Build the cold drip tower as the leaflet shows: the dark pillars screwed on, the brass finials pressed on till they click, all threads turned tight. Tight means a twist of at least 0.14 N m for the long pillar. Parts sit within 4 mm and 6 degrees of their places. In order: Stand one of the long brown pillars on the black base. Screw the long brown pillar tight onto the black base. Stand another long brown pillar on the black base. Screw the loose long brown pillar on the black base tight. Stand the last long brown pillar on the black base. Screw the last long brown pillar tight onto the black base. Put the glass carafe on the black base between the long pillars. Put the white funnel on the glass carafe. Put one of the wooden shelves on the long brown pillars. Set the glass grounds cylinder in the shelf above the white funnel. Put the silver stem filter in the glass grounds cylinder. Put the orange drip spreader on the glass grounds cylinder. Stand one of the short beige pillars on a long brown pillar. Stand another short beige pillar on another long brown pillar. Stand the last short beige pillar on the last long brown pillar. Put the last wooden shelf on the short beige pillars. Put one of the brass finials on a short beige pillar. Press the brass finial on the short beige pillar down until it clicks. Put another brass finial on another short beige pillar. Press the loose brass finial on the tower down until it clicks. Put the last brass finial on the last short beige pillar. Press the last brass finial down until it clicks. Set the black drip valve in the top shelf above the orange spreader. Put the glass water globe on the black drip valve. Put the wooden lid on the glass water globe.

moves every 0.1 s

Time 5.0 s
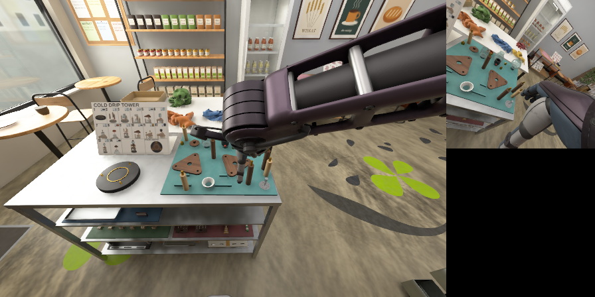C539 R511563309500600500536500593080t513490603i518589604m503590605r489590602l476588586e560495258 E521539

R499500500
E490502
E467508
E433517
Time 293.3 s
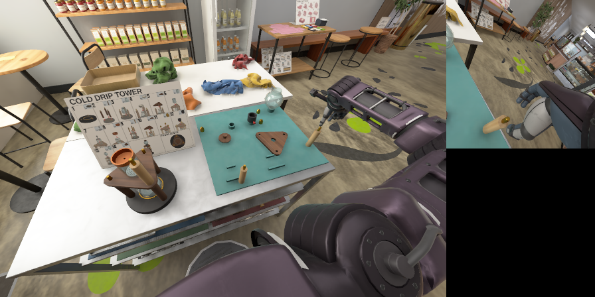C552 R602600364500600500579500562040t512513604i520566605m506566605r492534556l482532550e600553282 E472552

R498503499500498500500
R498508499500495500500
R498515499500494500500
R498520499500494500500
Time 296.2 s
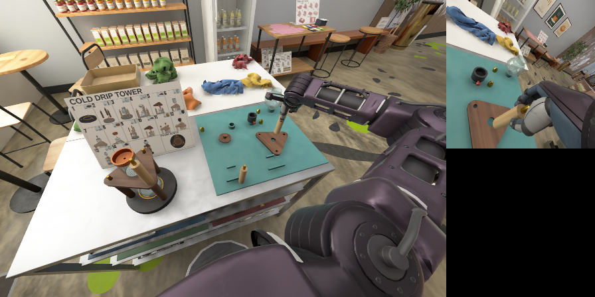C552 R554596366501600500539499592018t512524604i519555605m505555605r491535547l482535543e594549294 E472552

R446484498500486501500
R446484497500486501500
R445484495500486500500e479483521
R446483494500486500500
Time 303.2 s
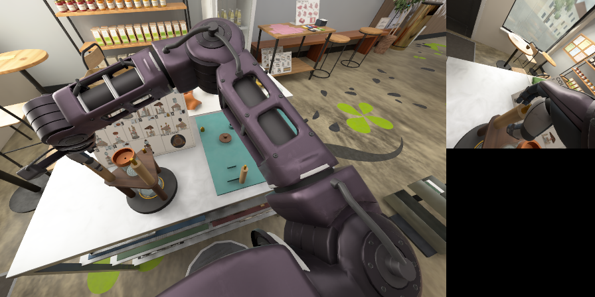C552 R411580297499600500410499544040t513513604i520566605m505566605r491535550l481534546e495523313 E472552

Rr500500503
Rr500500502l500500501
Rl500500501
hold
Rr500500501l501500501
R500497499r500500501
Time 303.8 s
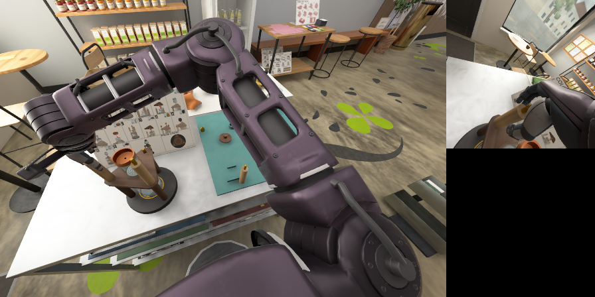C552 R411580297499600500410499544040t512513604i520566605m505566605r492534554l481534548e495523313 E472552

R500491499
R500481499l500500501
R501469499r500499501
R506466499500498500500
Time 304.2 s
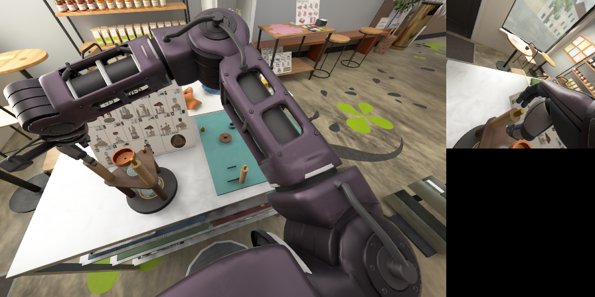C552 R411572297499600500410499544040t512513604i520566605m505566605r492534555l482534549e496520312 E472552

R514472501500496500500l500499501
R526482503500494500500
R540491506500491500500e541495514
R549498507500489499500e550500516
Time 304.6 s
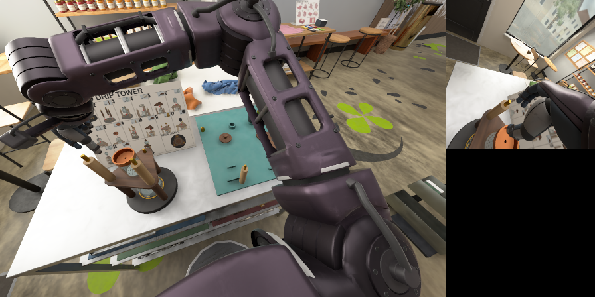C552 R422564299498600500407498536040t512513604i520566605m505566605r492533556l482533550e508516316 E472552

R553503507500487499500e553506515
R552507507500487499500
R551510506500488499500
R550515506500488499500
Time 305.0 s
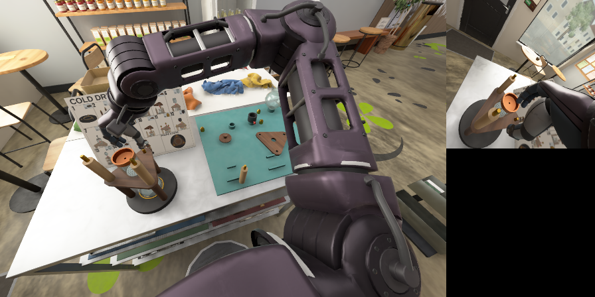C552 R445566303499600500402499518040t512513604i520566605m505566605r492533556l482533550e532520321 E472552

R548520506500488499500
R547523506500488499500
R547524506499488499500e552524493
R547524506499489499500e551523488
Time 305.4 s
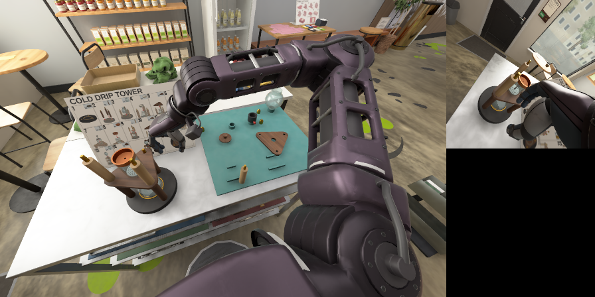C552 R466575306499600500400499500040t512513604i520566605m505566605r492533556l482533550e555531321 E472552

R546524506500489499500e549523484
R546524506500489499500
R546525506500488499500
R546524506500488499500
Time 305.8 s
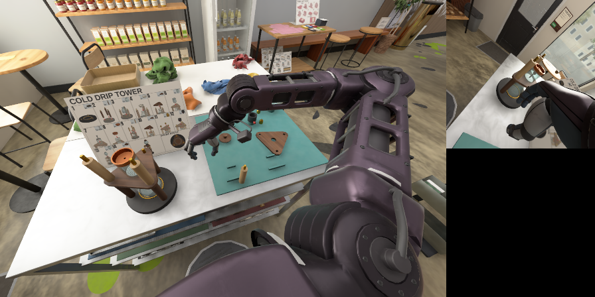C552 R486586309499600500401499484040t512513604i520566605m505566605r492533556l482533550e575541313 E472552

R546524506500489499500
R545523506500489499500
R542521506500489499500
R535518505501491499500
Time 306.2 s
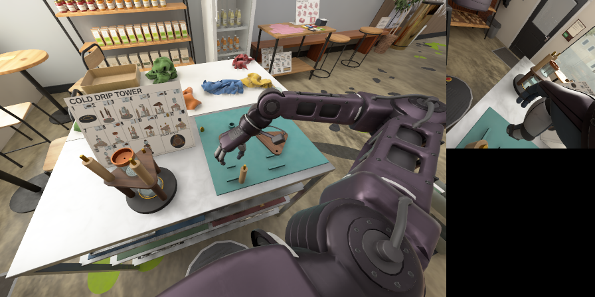C552 R506596312499600499405499468040t512513604i520566605m505566605r492533556l482533550e589548301 E472552

R527514504501493499500
R518510503500495499500
R510506502500497499500
R505503501
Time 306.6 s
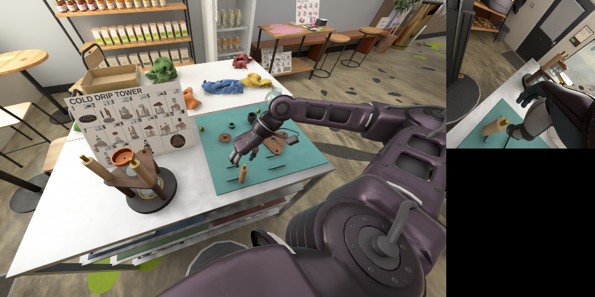C552 R515601314500600500408500460040t512513604i520566605m505566605r492533556l482533550e593550295 E472552

hold
hold
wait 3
R498500500
hold
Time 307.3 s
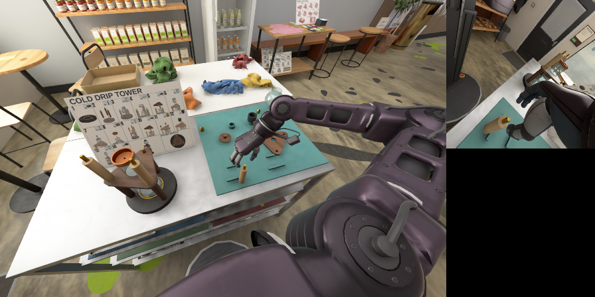C552 R515601314500600500408500460040t512513604i520566605m505566605r492533556l482533550e593550295 E472552

hold
hold
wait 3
R500504499
R501510499
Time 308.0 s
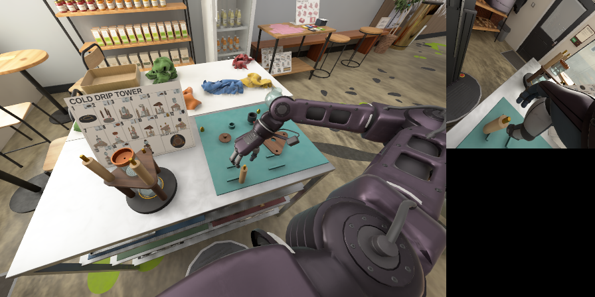C552 R515602314500600500408500460040t512513604i520566605m505566605r492533556l482533550e593550295 E472552

R501519500
R501525500
R500527500
R500524500t500506500i500494500m500494500
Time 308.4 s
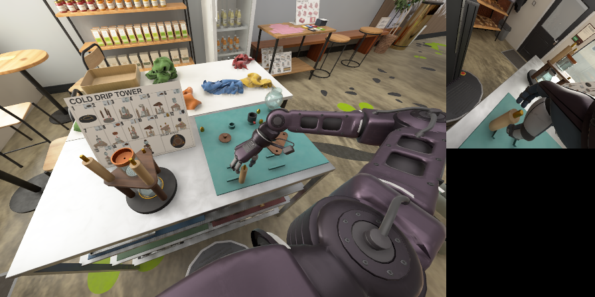C552 R516613314500600500408500460040t513513604i520566605m505566605r492533556l482533550e592551296 E472552

R500518499t500512500i500488500m500488500
R499510499500500500500m500488500
R499505499t500510500i500490500m500490500
Rt500502500i500499500m500499500l501500499
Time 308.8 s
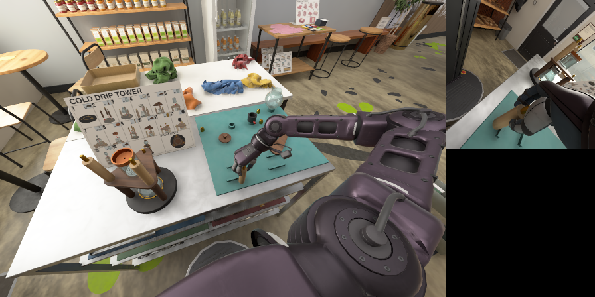C552 R516617314500600500408500460020t512522605i520554605m505555606r492533556l482533550e591552297 E472552

Rt501508498i500498499m500498498r500500498l501500498
Rt502514495i499497498m500496497
Ri499495498r500500497l501500498
Rt501514496i499492498m500492498l501500498
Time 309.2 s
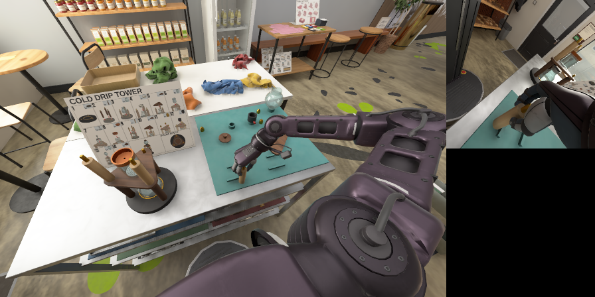C552 R516617314500600500408500460018t513525604i520555605m505556605r492533553l483533548e591552297 E472552

Rt500512497r500500498
Rr500500498l500500498
R499498500t501513496r500500498l500500498
R499494500
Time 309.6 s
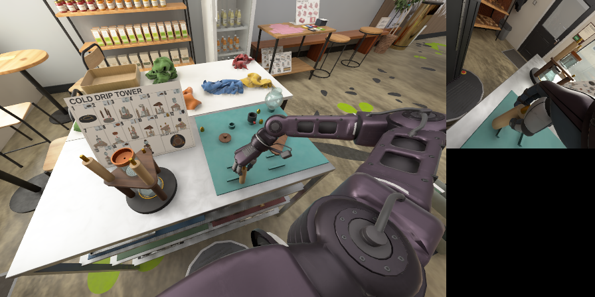C552 R516617314500600500408500460018t513523604i520554605m506555605r492533551l482533546e591552297 E472552

R498487499t501514496r500500498l500500498
R493479500
R486474501500502500500
R473474502500504500500r500501498l500501499e488492516
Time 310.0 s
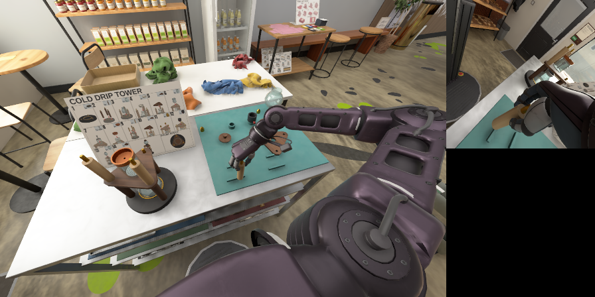C552 R512608315500600500407500462018t513524604i520554605m506555605r492533549l482533544e591551298 E472552

R461476503500505500500e478491526
R454478504500506500500e472491528
R453479505500507500500e469490528
R452478505500507500500e464487528
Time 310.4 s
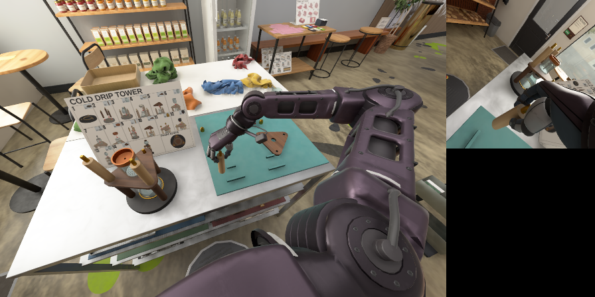C552 R493598316501600500404501471018t513524604i520554605m506555605r492534548l482534544e580547309 E472552

R452478504500507500500r500501499l500501499e464485525
R453478504501507501500
R453478504501506501500
R453478504500506501500
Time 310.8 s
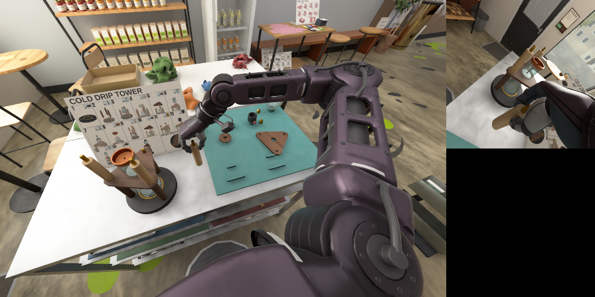C552 R472588318501600500402500480018t513524604i520554605m506555605r492535547l482535543e562540320 E472552

R452478503500507500500r499501500
R452478503501507500500
R453478504501507501500e457481506
R454478504500507501500
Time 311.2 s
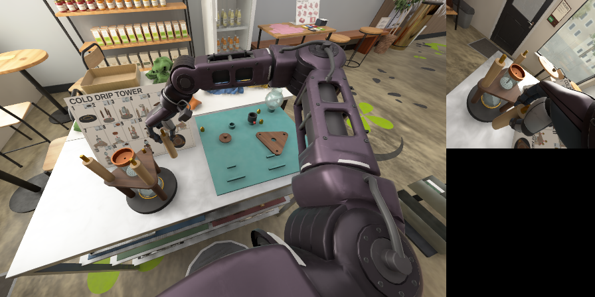C552 R452579320501600499400500491018t513524604i520554605m506555605r491536547l482535543e543533324 E472552

R454479504500507500500
R456481503501506500500
R460483503501506501500
R468488502501505501500
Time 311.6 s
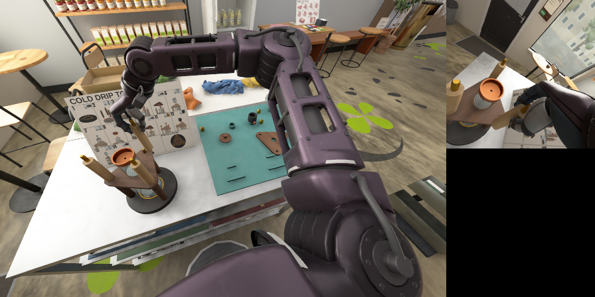C552 R434571322501600499400501500018t513524604i520554605m506555605r491536547l482535543e525528323 E472552

R477493502501503500500
R485496501501502500500
R491498500
R496499500
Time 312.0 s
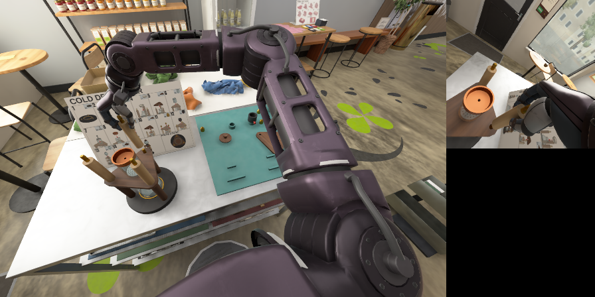C552 R428570323501600500400501502018t513524604i520554605m506555605r491536547l482535543e517527322 E472552

hold
hold
hold
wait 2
R500499497e501496499
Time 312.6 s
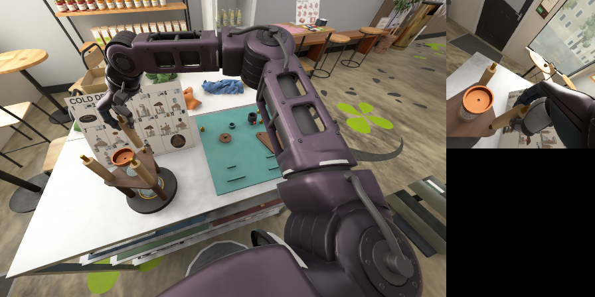C552 R428570323501600500400501502018t513524604i520554605m506555605r491536547l482535543e517527322 E472552

hold
hold
hold
hold
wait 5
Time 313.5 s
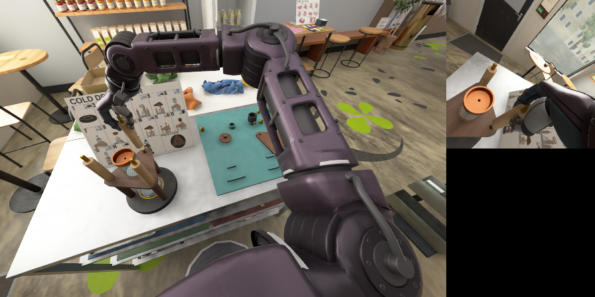C552 R428570323501600500400501502018t513524604i520554605m506555605r491536547l482535543e517526322 E472552

R501501499501501502500
R502504499501501503500
R502509499501500503500
R502514499
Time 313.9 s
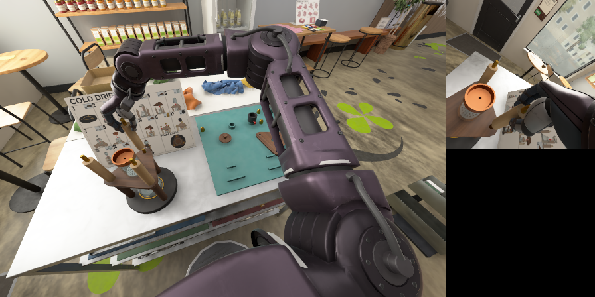C552 R428573323497600501400497503018t513524604i520554605m506555605r491536547l482535543e519527323 E472552

R500513499
R499510499
R499509498
R500509498
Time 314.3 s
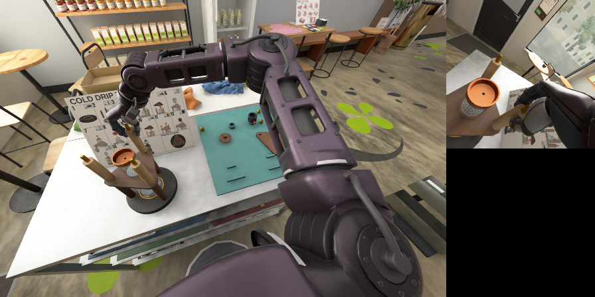C552 R429578323497600501400497503018t513524604i520554605m506555605r491536547l482535543e520530323 E472552

R500508499
R500506499
R499503498
R499501498
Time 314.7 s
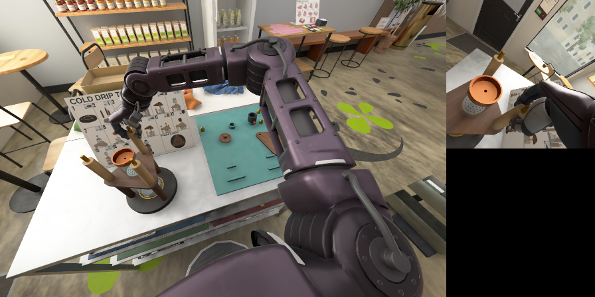C552 R428580323497600501400497503018t513524604i520554605m506555605r491536547l482535543e519531324 E472552

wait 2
Rt501507498i499497499m500496498
Rt501500500i500499500m500499500
Rt500498500i500502500m500502500
Rt500496500i500504500m500505500
R500500498t500491500i500511500m500511500r500500501l500500501
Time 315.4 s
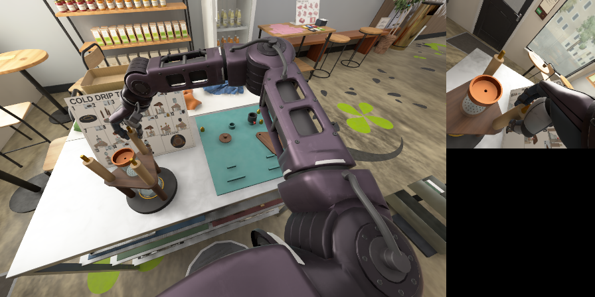C552 R429580323497600501400497503024t513520604i520557605m506558605r491536547l482535543e519531324 E472552

Rt500491500i500510500m500510500r500499504l500499504
Rt500494500r500499503
R499499499m500502500r500499505l501498504
R499499499r500499504l501499503
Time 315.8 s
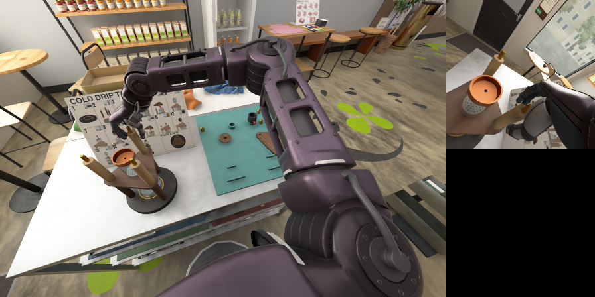C552 R429580323497600501400497503040t513513604i520566605m506566605r491534552l482533547e520531324 E472552

Rr500499504
Rr500500502
Rr500500502l500500501
Rl500500501
Rl500500501
R499496498
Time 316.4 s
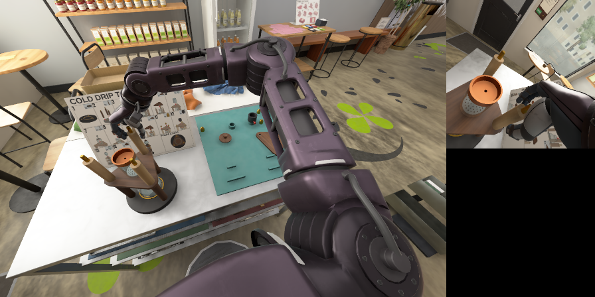C552 R429580323497600501400497503040t513513604i520566605m506566605r491534556l482533550e520531324 E472552

R499490498
R501480499e502488497
R503469500500501500500e504481495
R508467502500504500500t500493500i500507500m500507500e509483496
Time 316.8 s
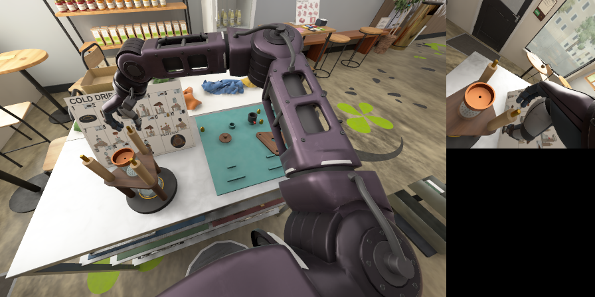C552 R430570323496600501400496504040t513513604i520566605m506566605r491534556l482533550e520526323 E472552

R517473505500506500500e517487498
R528487510500509500500e528491499
R538502515500513499500
R544514517500515499500
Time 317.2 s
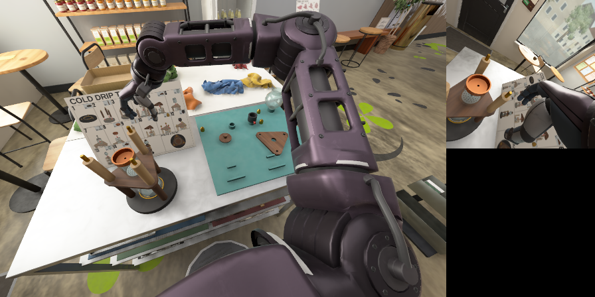C552 R443567329497600502402497520054t513506604i520573605m506573605r491534556l482533550e532523322 E472552

R545520517500515500500
R545522517500515500500
R545523518499515499500e539509495
R545524518499515499500
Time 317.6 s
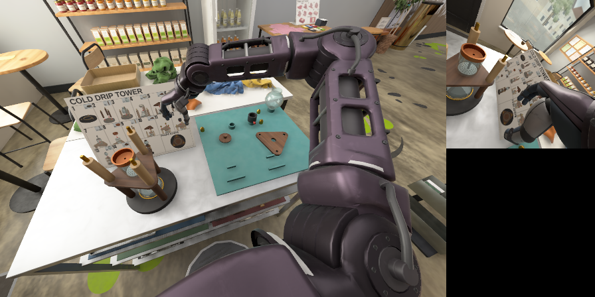C552 R463577338497600501409497542054t513506604i520573605m506573605r491534556l482533550e550527321 E472552

R544523517500515499500
R545523517500515499500
R545523517500515499500
R545523517500515499500
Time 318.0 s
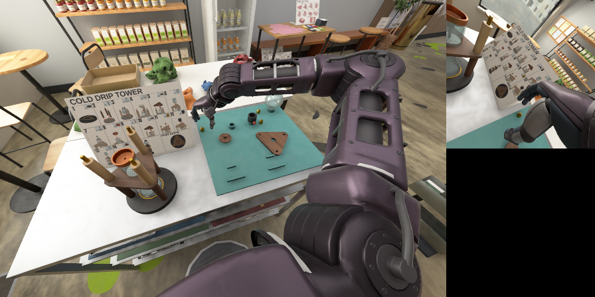C552 R483587346498600502421497561054t513506604i520573605m506573605r491534556l482533550e565534317 E472552

R545523518500515499500e530514485
R544523518500515499500e526513485
R544523518500515500500e525514484
R545523518499515500500
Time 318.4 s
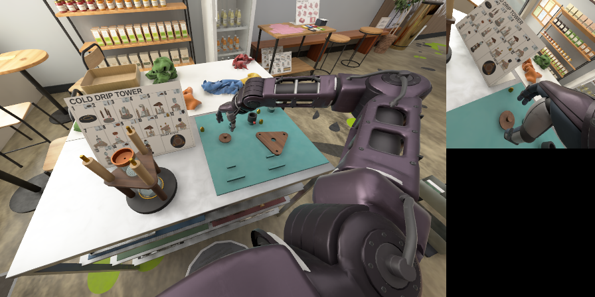C552 R502597354498600501437498578054t513506604i520573605m506573605r491534556l482533550e578540310 E472552

R546523518500516499500
R545523517500516499500
R544522518500515499500
R544523518500515499500
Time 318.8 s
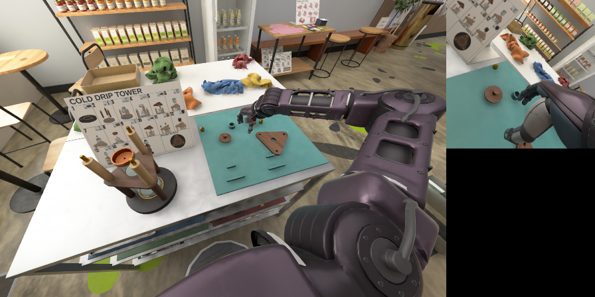C552 R522608363499600501457499590054t513506604i520573605m506573605r491534556l482533550e585546304 E472552

R544523518500515499500
R545523518500515500500
R545522518500515500500
R543522518500515499500
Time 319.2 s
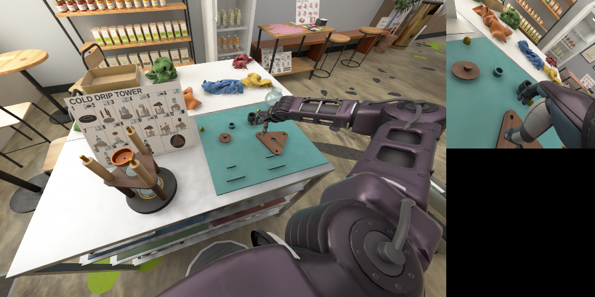C552 R542618371499600500478500598054t513506604i520573605m506573605r491534556l482533550e589550300 E472552

R541521517500514499500
R535518514500512499500
R527513511501510499500
R518509507501507499500
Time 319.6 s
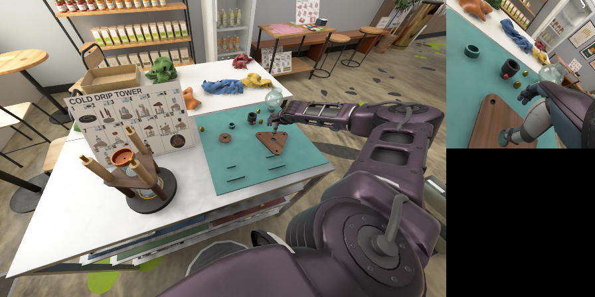C552 R556625377500600500495500600054t513506604i520573605m506573605r491534556l482533550e588551301 E472552

R511505504500504500500
R505502502500502500500
hold
hold
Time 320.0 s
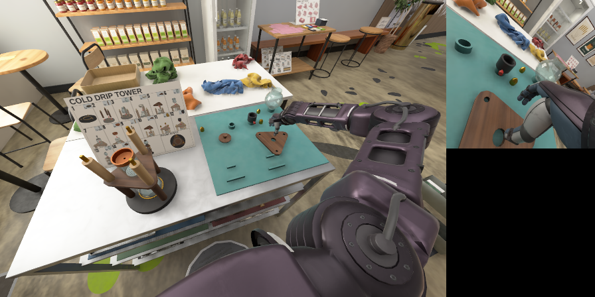C552 R558626378500600500498500600054t513506604i520573605m506573605r491534556l482533550e588552301 E472552

hold
hold
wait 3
R500504499
R501511500
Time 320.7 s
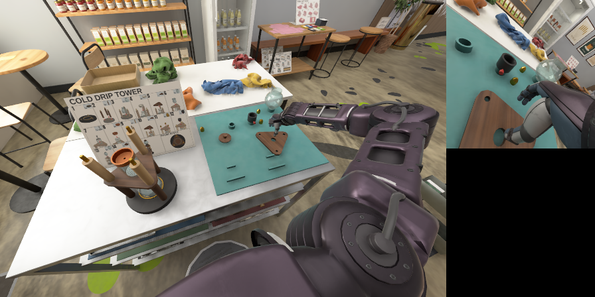C552 R559628378500600500498500600054t513506604i520573605m506573605r491534556l482533550e588552302 E472552

R501518500
R500521500
R500517500
R500511500
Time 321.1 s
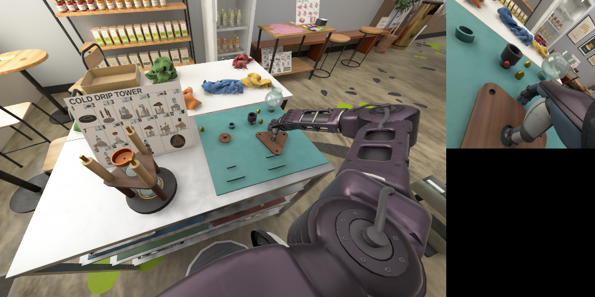C552 R559636378500600500498500600054t513506604i520573605m506573605r491534556l482533550e585554304 E472552

R500505499
hold
hold
R499501499t500507500i500493500m500494500
Rt500503500i500498500m500499500
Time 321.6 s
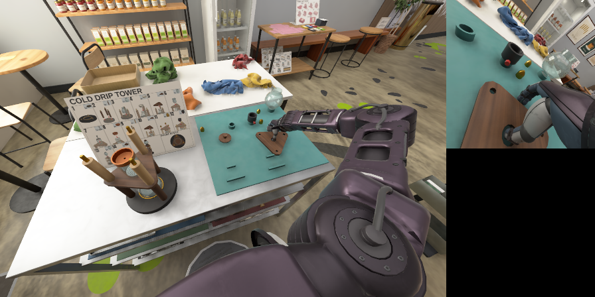C552 R559636379500600500498500600053t513507604i520572605m506573605r491534556l482533550e584555305 E472552

Rt500508500i499496500m500496500r500500499
Rt501513499i499495500m500494499r500500497l501500498
Rt501516498i499492500m499492499
Rm499493499
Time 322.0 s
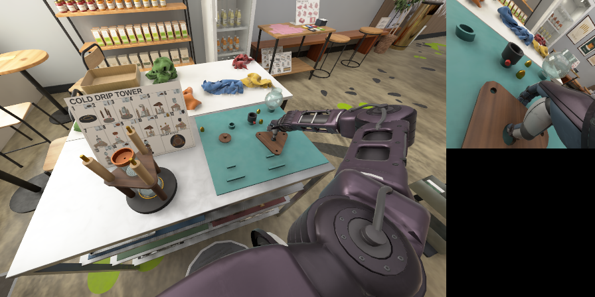C552 R559636379500600500498500600041t513514604i520568605m506568605r491534554l482533548e584555305 E472552

Rt501514498i500490499m500492499r500500498l501500498
Rr500500498
Rr500500498l500500498
Rr500500498l500500498
hold
R500501499501500500500i499491499r500500498l500500498
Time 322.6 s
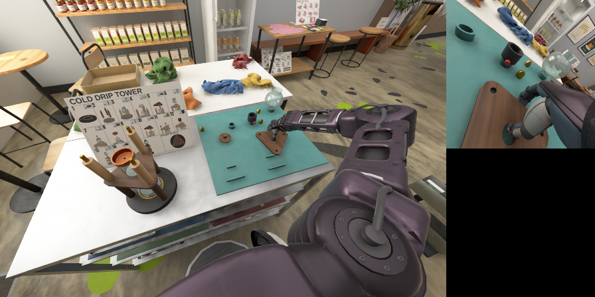C552 R559636379500600500498500600040t513514604i520567605m506567605r492533550l482533545e584555305 E472552

R500499498506500500500
R500497497512500500500
R500495497515500500500t500514497r500501498l500501499
R499495498515500500500
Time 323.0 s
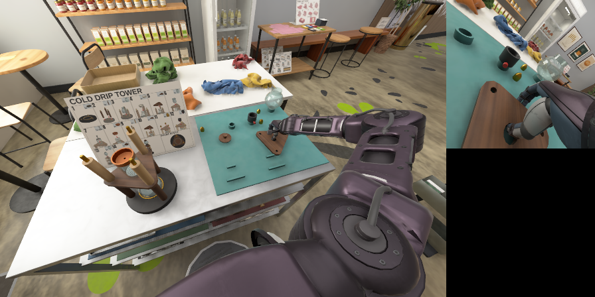C552 R559635378500599514498486599040t513514604i520567605m506567605r492534549l482533544e588556301 E472552

R498495499510500500500
R499494500503500500500
R499491501495500500500
R499488501490500500500
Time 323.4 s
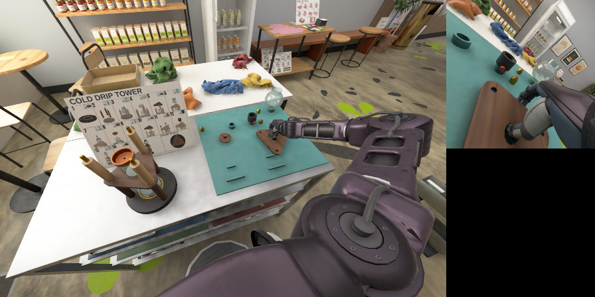C552 R559633378500598518498482598040t513514604i520567605m506567605r492534548l482534543e589556300 E472552

R499490501493499500500
R499495500
hold
hold
hold
